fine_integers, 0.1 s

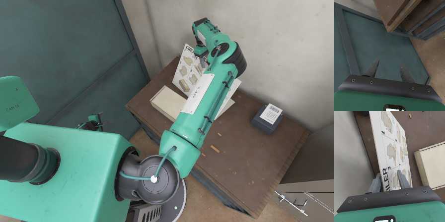R 736 -352 268, -20 -20 -96, -76 65 2, 45. L 393 271 110, 69 12 -71, -70 -14 -70, 59. Base. Camera 55 -333 1004, 42 19 -88, 16 -98 -14
73571,-35225,26769,11980,-26009,1440,4533,39254,27148,11029,-19025,15740,-6553,5904,0,0,0

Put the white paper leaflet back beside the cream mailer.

74056,-35552,26659,11986,-26038,1697,4534,39268,27163,11029,-19023,15741,-6552,5917,-1,0,-1
